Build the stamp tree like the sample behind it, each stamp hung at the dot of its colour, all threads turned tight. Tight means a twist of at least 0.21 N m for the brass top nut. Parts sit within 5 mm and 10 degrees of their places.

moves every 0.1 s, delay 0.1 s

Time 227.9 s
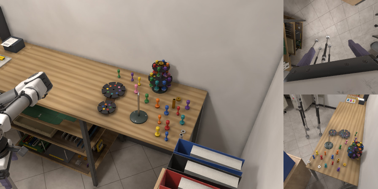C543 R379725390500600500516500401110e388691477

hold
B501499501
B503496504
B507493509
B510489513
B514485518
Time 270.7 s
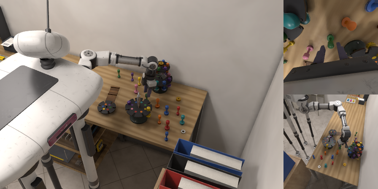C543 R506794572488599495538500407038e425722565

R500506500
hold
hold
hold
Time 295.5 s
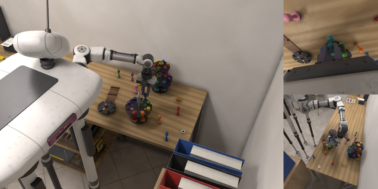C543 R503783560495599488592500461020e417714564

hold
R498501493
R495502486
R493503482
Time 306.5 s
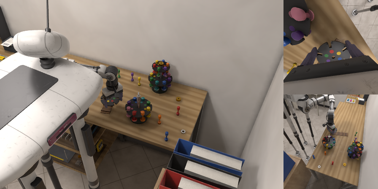C543 R460782546497600504426500433091e375715552

R538447496503468503500e550460515
R541449496502469504500e553461511
R544454495501470504500e555462507
R548467493500470500500e552472504
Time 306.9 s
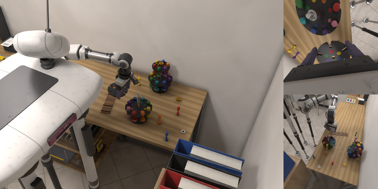C543 R477760544489599504463500407091e397699557

R551481492500471496500e544486504
R551497492500472491500e536511509
R546507493500476488500e526518509
R529508496500485491500e513513506
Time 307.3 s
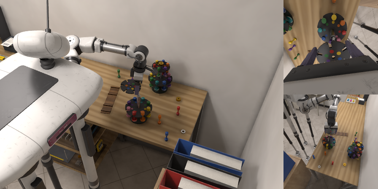C543 R497754541496600500503501400091e413699560

hold
R501501500500499499500
hold
hold
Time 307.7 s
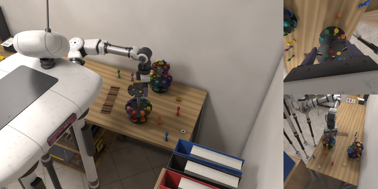C543 R502755540501600500512500401091e414700560

hold
R501505499
R503511498
R503513498
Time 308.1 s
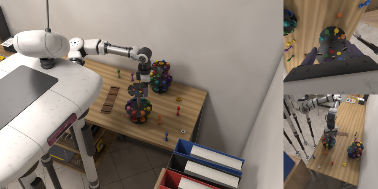C543 R503757540501600500512500401091e415701561

R501513499
R500511500
R500510500
R500510500
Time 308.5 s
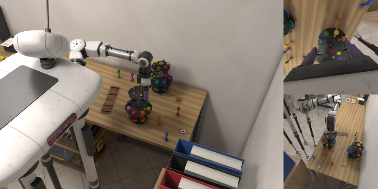C543 R503762540501600500512500401091e415704562

R500511500
R500507500
hold
hold
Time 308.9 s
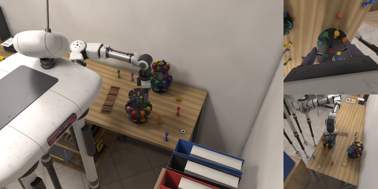C543 R503765540501600500512500401091e415705562

R500500500500500500517
hold
hold
hold
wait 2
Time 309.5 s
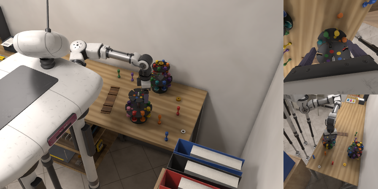C543 R503765540501600500512500401108e415705562

hold
hold
R500489500e500490497
R501480499e501487496
R510482498
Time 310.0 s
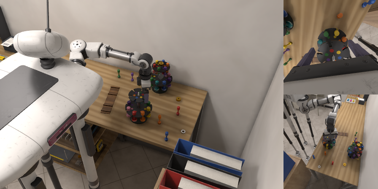C543 R503761540501600500512500401108e415702561

R521493495500499500460
R537504491500497501460
R549513487500495501460e553503497
R555519484500493500500e558506494
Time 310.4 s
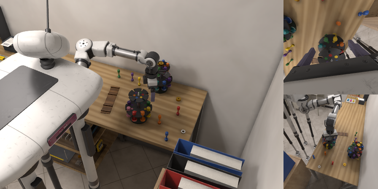C543 R517762536500600500516500401108e431702561

R555523482500492499500e557510491
R551529479500489499460e553514489
R547534475500487499470e549517487
R540539472501485499500e546519485
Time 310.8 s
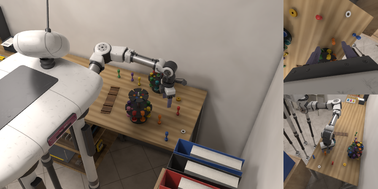C543 R538773528500600500530500405068e453708556

R535542470501484499500e542521484
R532545469500483499500e539523483
R531544470500484499500e538525481
R528539473500486499500e533523481
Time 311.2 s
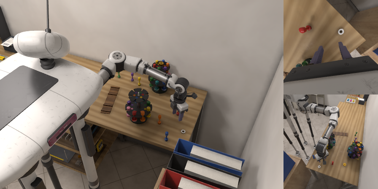C543 R552791516500600500551500414050e470717549

R524532478500489499500e527518482
R514519488
R505507495500498499500
hold
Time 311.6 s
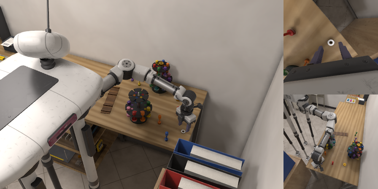C543 R559800509501600500560500420050e477722544

R500499500500500500500
hold
R500500500
R500502501
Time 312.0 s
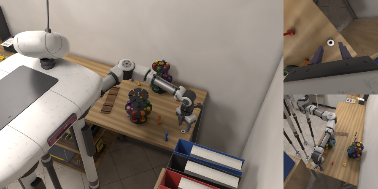C543 R559800509501600500560500420050e477722544

R500510500
R500519500
R500521500
R500517500500500500464
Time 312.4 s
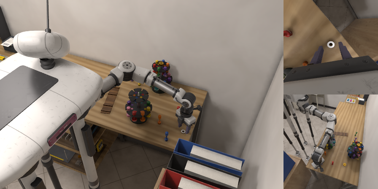C543 R559806510500600500560500420050e478726544

R500510500
R500505500
hold
hold
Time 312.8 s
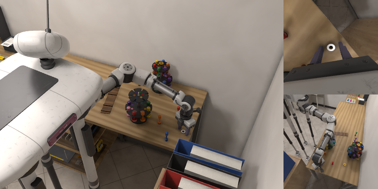C543 R559809510501600500560500420039e478727543

hold
hold
hold
hold
R496486502e495489504
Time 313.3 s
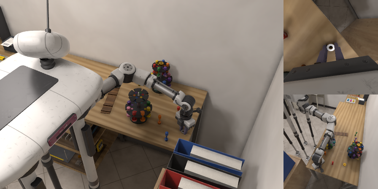C543 R559809510501600500560500420023e478727543

R490471504e489479508
R479459510e477475516
R468457515e468473520
R462454519e462471521
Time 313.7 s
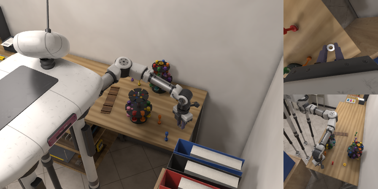C543 R551794513501600501560500420023e470718549

R460455519499500501500e459472519
R459456519e456473517
R458456520e455474514
R458457520e453475511
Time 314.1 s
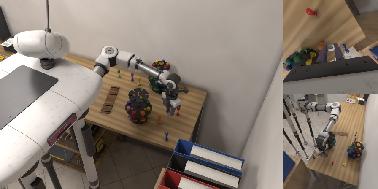C543 R534776521501600500560500420023e451706556

R457458521e452477508
R456460521e451481506
R454462522499500501500e449487505
R451468522e448503507
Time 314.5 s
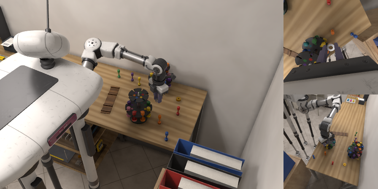C543 R516759529501600500560500420023e431698559

R449475523e446508505
R453489521
R460500518501500500500
R476504510
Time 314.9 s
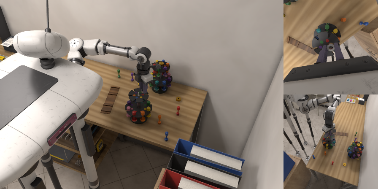C543 R497753538501600500560500420023e410702561

R491502504
hold
hold
R500505500
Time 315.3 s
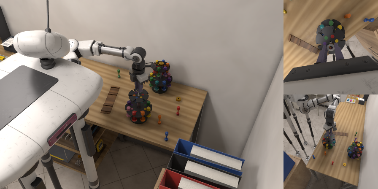C543 R494754539500600500560500420023e407702560

R500510501
R501513500
R501513500
R500512500
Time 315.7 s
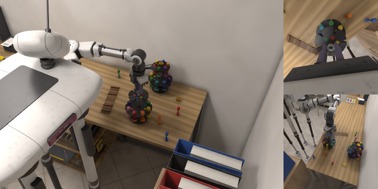C543 R495759539500600500560500420023e407705561

R500510500
R500508500e499500500
R500505500
R500502500
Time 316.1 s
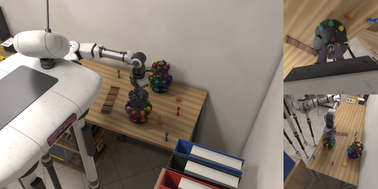C543 R495762539500600500560500420023e407706561

hold
hold
R500501500500499500519
hold
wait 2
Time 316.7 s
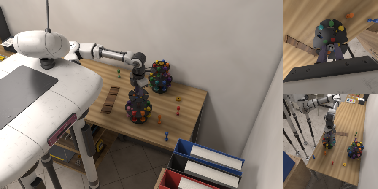C543 R494762539500600500560500420027e407706561

hold
hold
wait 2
R503488503
R509477506500500500512
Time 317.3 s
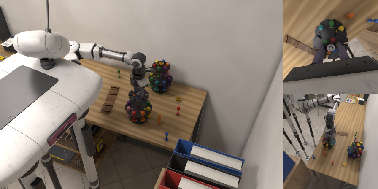C543 R495762539500600500560500420042e407705561

R520479514
R531492521500501500500
R541510527e536504503
R546523528
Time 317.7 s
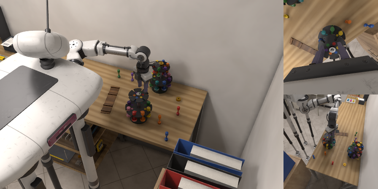C543 R504756545500600500560500420054e418704562

R547532528
R546537526
R546539526e543521498
R546539526
